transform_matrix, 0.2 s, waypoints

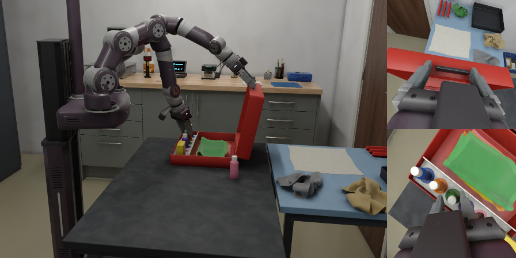R 412 59 94, 34 24 -91, 57 -82 0, 40. L 688 -38 335, 70 -16 -70, -23 -97 0, 94. Base. Camera 265 -1611 586, 10 96 -28, 99 -10 1
right matrix: 0.746 0.575 0.337 0.412 0.523 -0.818 0.239 0.059 0.413 -0.001 -0.911 0.094; gripper: 0.040
left matrix: 0.681 -0.226 0.697 0.688 -0.160 -0.974 -0.160 -0.038 0.715 -0.003 -0.699 0.335; gripper: 0.094
base: 0.000 0.000 0.000

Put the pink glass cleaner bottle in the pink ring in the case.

right matrix: 0.745 0.575 0.338 0.412 0.523 -0.818 0.238 0.058 0.414 -0.001 -0.910 0.107
left matrix: 0.681 -0.226 0.697 0.688 -0.161 -0.974 -0.160 -0.038 0.715 -0.003 -0.699 0.335
